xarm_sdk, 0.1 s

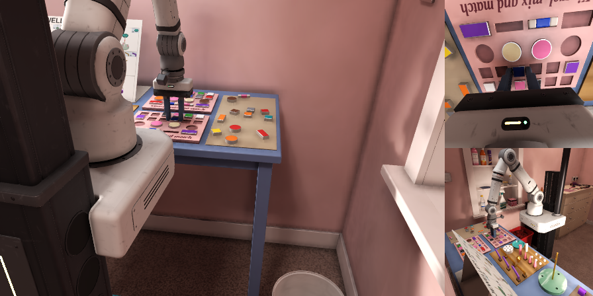R 476 -12 804, -1 0 -100, -7 100 0, 29. Base. Camera -483 -346 1229, 87 16 -47, 20 -98 2
arm.set_servo_cartesian([476.4, -12.2, 803.6, -179.9, -0.4, -176.0])
arm.set_gripper_position(225)
base.move(0.0, 0.0, 0.0)

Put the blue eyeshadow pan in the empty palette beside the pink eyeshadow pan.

arm.set_servo_cartesian([476.5, -12.2, 808.4, -179.9, -0.3, -176.0])
arm.set_gripper_position(310)
